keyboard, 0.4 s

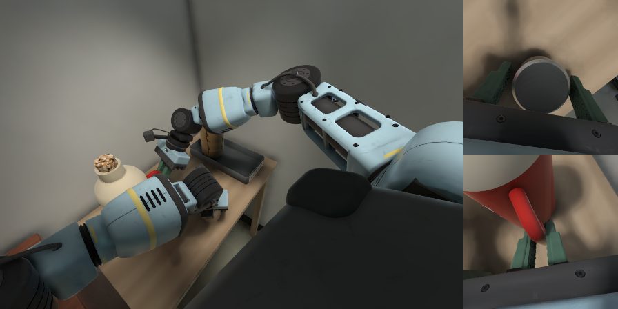R -230 460 358, -48 76 -44, -68 0 74, 14. L -67 536 301, -1 96 29, 100 0 4, 76. Base. Camera 567, 0 70 72, 100 0 0

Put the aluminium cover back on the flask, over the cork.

R> x14 L> w1 x20
